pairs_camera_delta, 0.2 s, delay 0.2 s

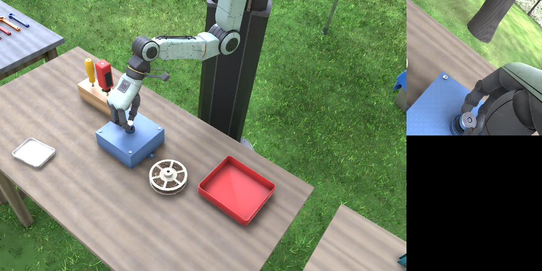R -263 -49 1252, -8 67 73, -60 56 -57, 10, tips 16 39 147, 36 73 150, 7 64 146, -14 51 68. Camera 1021, 7 -67 -74

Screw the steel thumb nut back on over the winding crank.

position x=+5 y=+2 z=-2 rotation rx=-1.5 ry=+16.0 rz=+17.1 grip=-10 thumb thumb_x=+16 thumb_y=+43 thumb_z=-22 index index_x=-11 index_y=-31 index_z=-14 middle middle_x=+0 middle_y=-10 middle_z=-3 ring ring_x=+0 ring_y=+0 ring_z=-1
